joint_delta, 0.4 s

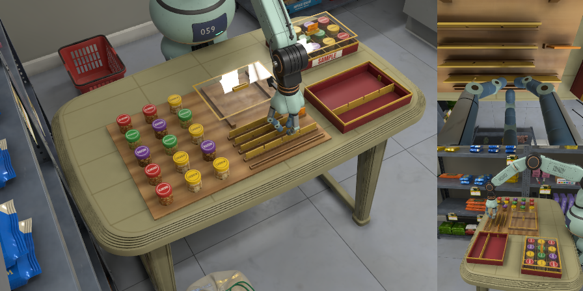R joints 4 60 61 1 52 -64, 627 -41 70, 0 0 -100, 50 86 0, 16, tips 0 -16 147, 14 8 147, -14 8 147. Torso joints 274. Base. Camera 1420 -624 1048, -62 28 -73, 47 88 -6

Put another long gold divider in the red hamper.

R526507485501508474501t500500500i500501500m500500500
